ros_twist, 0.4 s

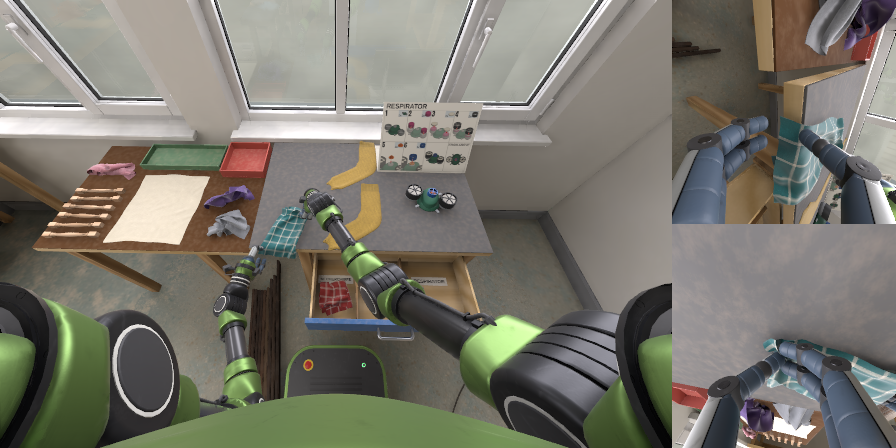R 678 134 788, 18 37 -91, -98 -6 -21, 0, tips 0 -8 145, 12 4 146, -12 3 147. L 502 294 751, 78 -13 -61, 60 -10 79, 33, tips 0 25 145, 12 -25 146, -12 -25 146. Base. Head 0 57. Camera 103 1 1601, 54 0 -84, 0 -100 0

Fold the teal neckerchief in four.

right_twist: {linear: {x: 0.000, y: 0.000, z: 0.000}, angular: {x: 0.00, y: 0.00, z: 0.00}}
right_gripper: {position: 0.000}
right_thumb: {thumb_x: 0.000, thumb_y: 0.000, thumb_z: 0.000}
right_index: {index_x: 0.000, index_y: 0.000, index_z: 0.000}
right_middle: {middle_x: 0.000, middle_y: 0.000, middle_z: 0.000}
left_twist: {linear: {x: 0.007, y: -0.001, z: 0.013}, angular: {x: 0.00, y: 0.00, z: 0.00}}
left_gripper: {position: 0.019}
left_thumb: {thumb_x: 0.000, thumb_y: -0.008, thumb_z: 0.001}
left_index: {index_x: 0.000, index_y: 0.009, index_z: 0.000}
left_middle: {middle_x: 0.000, middle_y: 0.011, middle_z: 0.000}
cmd_vel: {linear: {x: 0.000, y: 0.000}, angular: {z: 0.000}}
head: {pan: 0.00, tilt: 0.00}
